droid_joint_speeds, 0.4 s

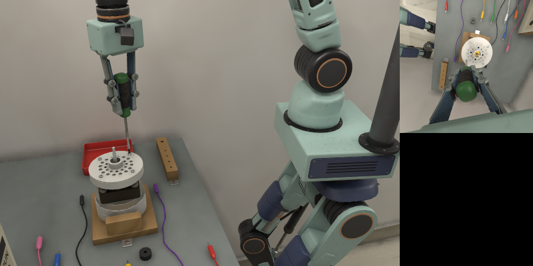R joints -4 17 6 95 -1 68 -119, 501 75 295, 0 1 -100, 78 62 1, 26. Torso joints 386. Base. Camera 385 810 642, -6 -86 -51, -100 7 0

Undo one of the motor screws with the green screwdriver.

[-0.08, -0.03, -0.09, -0.01, 0.02, 0.02, 0.65, 1.00, 0.000, 0.000, 0.000, 0.000]
